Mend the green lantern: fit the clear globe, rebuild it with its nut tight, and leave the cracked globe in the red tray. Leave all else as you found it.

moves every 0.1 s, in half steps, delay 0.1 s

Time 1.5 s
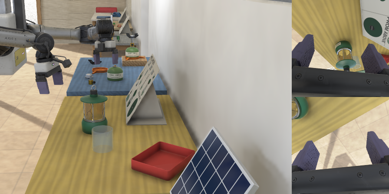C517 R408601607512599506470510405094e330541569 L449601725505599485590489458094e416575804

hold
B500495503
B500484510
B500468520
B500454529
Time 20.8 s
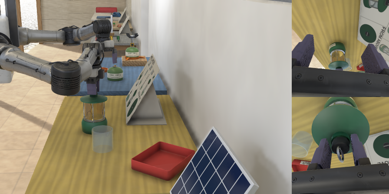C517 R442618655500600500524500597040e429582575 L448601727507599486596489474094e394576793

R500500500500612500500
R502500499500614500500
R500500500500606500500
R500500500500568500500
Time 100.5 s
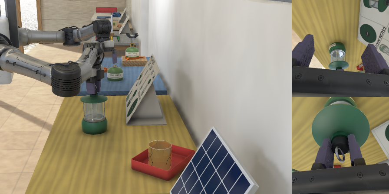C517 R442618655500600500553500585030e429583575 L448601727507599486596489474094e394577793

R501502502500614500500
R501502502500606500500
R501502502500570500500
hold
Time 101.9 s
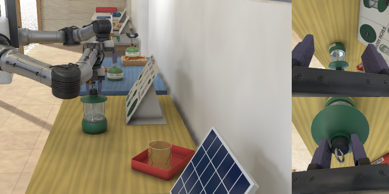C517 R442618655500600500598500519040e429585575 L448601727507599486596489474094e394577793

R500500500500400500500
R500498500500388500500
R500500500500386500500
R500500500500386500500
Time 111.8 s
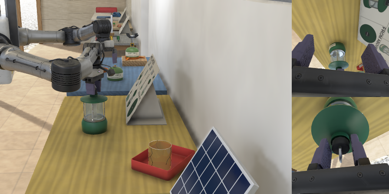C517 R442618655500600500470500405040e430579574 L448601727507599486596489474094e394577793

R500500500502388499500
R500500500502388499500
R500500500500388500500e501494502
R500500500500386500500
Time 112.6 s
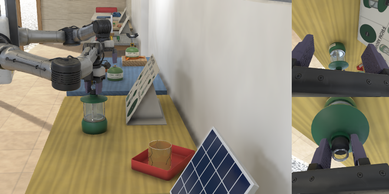C517 R442618655500600500594500466040e430578574 L448601727507599486596489474094e394577793

hold
R500500500500500500477
hold
hold
hold
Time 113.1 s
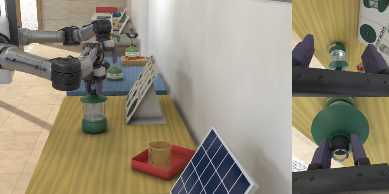C517 R442618655500600500595500467040e430578574 L448601727507599486596489474094e394577793

hold
hold
R500500500500526500500
R500500500500568500500
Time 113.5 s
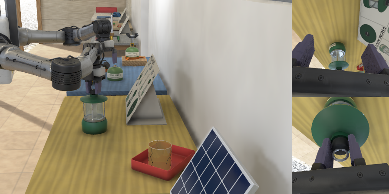C517 R442618655500600500594500466031e430578574 L448601727507599486596489474094e394577793

R500500500500600500500e500498500
R500500500500612500500
R500500500500614500500
R500502500500614500500
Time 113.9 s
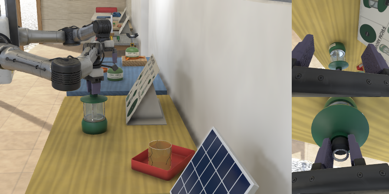C517 R442618655500600500549500413031e430578574 L448601727507599486596489474094e394577793

R500502500500614500500
R500502500500612500500e500500500
R500502500500614500500
R500502500500614500500
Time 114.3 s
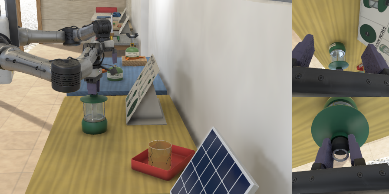C517 R442618655500600500469500405031e430579574 L448601727507599486596489474094e394577793

R500502500500614500500
R501502502500614500500
R501502502500612500500e501502502
R501502502500612500500
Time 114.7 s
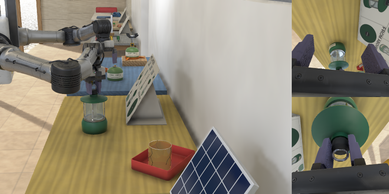C517 R442618655500600500409500458031e429581574 L448601727507599486596489474094e394577793

R501502502500614500500
R501502502500614500500
R501502502500614500500
R501502502500614500500e500502500
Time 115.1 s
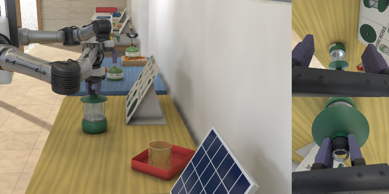C517 R442618655500600500407500537031e429581575 L448601727507599486596489474094e394577793

R501502502500614500500
R501502502500614500500
R501502502500614500500
R503502501500614500500
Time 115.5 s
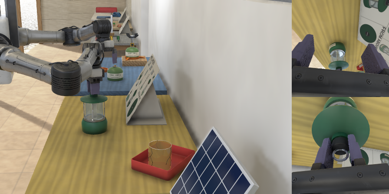C517 R442618655500600500465500594031e429582575 L448601727507599486596489474094e394577793

R503502501500614500500e500502500
R503502501500614500500
R503502501500614500500
R503502501500614500500
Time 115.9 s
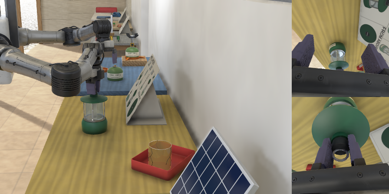C517 R442618655500600500544500590031e429583575 L448601727507599486596489474094e394577793

R502502499500614500500
R502502499500614500500e499500498
R502502499500590500500
R502502499500546500500
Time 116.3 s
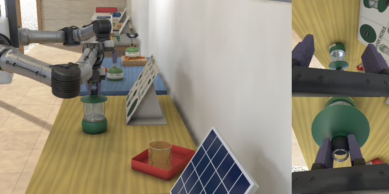C517 R442618655500600500596500530031e429585575 L448601727507599486596489474094e394577793

hold
hold
R502502499500500500510
hold
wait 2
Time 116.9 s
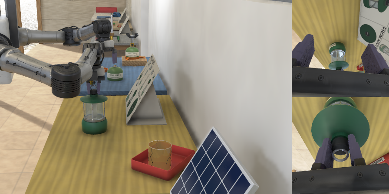C517 R442618655500600500598500518031e429584575 L448601727507599486596489474094e394577793

hold
R500500500
R500500500500492500500
R500500500500454500500
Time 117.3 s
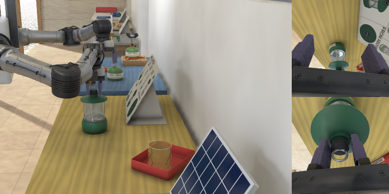C517 R442619655500600500598500518041e429585575 L448601727507599486596489474094e394577793

R500500500500412500500
R500498500500390500500
R500498500500386500500
R500500500500386500500
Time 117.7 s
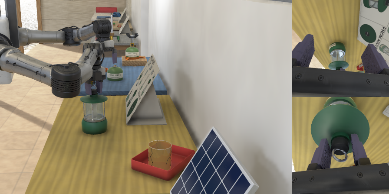C517 R442619655500600500576500565041e429584575 L448601727507599486596489474094e394577793

R500500500500386500500
R500500500500388500500e501490497
R500500500500388500500
R500500500500388500500
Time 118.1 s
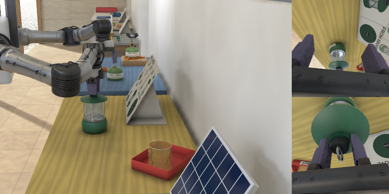C517 R442619655500600500504500600041e429583575 L448601727507599486596489474094e394577793

R500500500500386500500
R500500500500386500500
R500500500500386500500
R500500500500386500500e501490497
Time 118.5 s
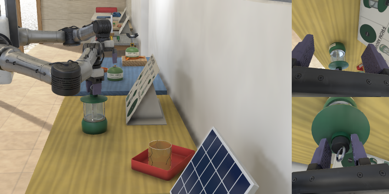C517 R442619655500600500430500571041e429582575 L448601727507599486596489474094e394577793

R500500500500386500500
R500498500500386500500
R500500500500386500500
R500500500500386500500
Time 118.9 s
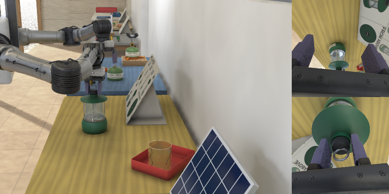C517 R442618655500600500400500496041e429581574 L448601727507599486596489474094e394577793

R500500500500386500500e501490497
R500500500500388500500
R500500500500388500500
R500500500500386500500
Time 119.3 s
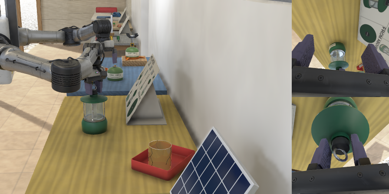C517 R442618655500600500434500424041e430580574 L448601727507599486596489474094e394577793

R500500500500386500500
R500500500502386499500
R500500500502388499500e500490500
R500500500500386500500
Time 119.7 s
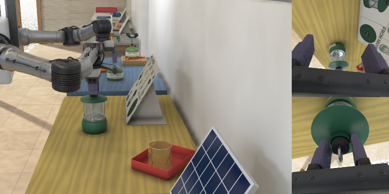C517 R442618655499600500501500400041e430579574 L448601727507599486596489474094e394577793

R500498500500386500500
R500498500500386500500
R500500500500394500500
R500500500500432500500
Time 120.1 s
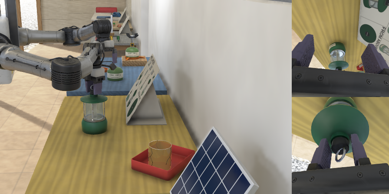C517 R442618655500600500580500440041e430578574 L448601727507599486596489474094e394577793

R500500500500474500500
hold
hold
R500500500500500500476
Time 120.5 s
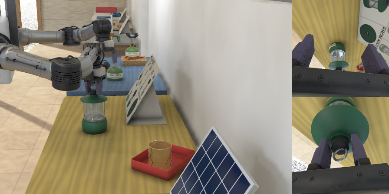C517 R442618655500600500594500467041e430578574 L448601727507599486596489474094e394577793

hold
hold
hold
hold
hold
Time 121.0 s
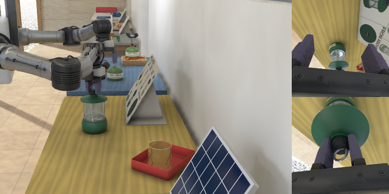C517 R442618655500600500595500467031e430578574 L448601727507599486596489474094e394577793

R500500500500508500500
R500500500500546500500
R500500500500588500500
R500502500500608500500e500498500
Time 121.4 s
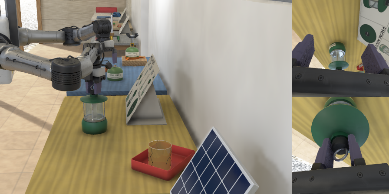C517 R442618655500600500585500448030e430578574 L448601727507599486596489474094e394577793

R500502500500614500500
R500502500500614500500
R500502500500614500500
R500502500500614500500
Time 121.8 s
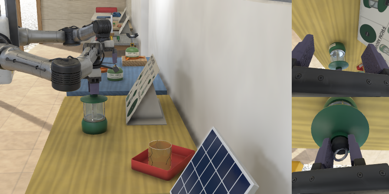C517 R442618655500600500520500402030e430579574 L448601727507599486596489474094e394577793

R500502500500614500500
R500502500500614500500e500500500
R500502500500612500500
R500502500500614500500
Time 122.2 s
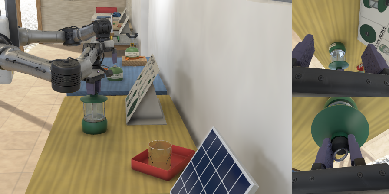C517 R442618655500600500450500413030e430580574 L448601727507599486596489474094e394577793

R501502502500614500500
R501502502500614500500
R501502502500614500500
R501502502500612500500e500502500
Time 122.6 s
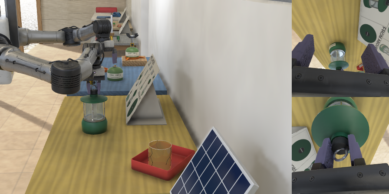C517 R442618655500600500401500487030e429581574 L448601727507599486596489474094e394577793

R501502502500614500500
R501502502500614500500
R501502502500614500500
R501502502500612500500
